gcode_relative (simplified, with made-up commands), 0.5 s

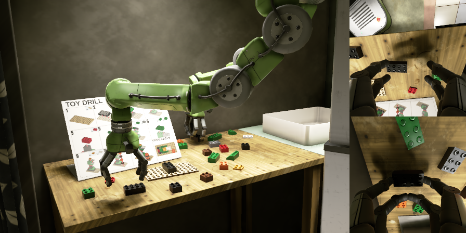R 603 -284 37, 5 11 -99, -92 40 0, 57, tips 19 -35 146, 18 38 146, -18 6 139, -18 -6 139. L 450 298 68, 11 -7 -99, 52 85 0, 80, tips 18 48 147, 18 -47 146, -18 -47 146, -18 48 146. Base. Camera -233 901 427, 61 -77 -20, -79 -62 -4

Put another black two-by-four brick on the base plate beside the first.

T1 G91 G1 X-62.5 Y70.6 Z33.1 A0.4 B0.1 C-1.4 S41.8
T2 G91 G1 X-0.5 Y0.3 Z0.2 A0.0 B0.0 C0.0 S80.2
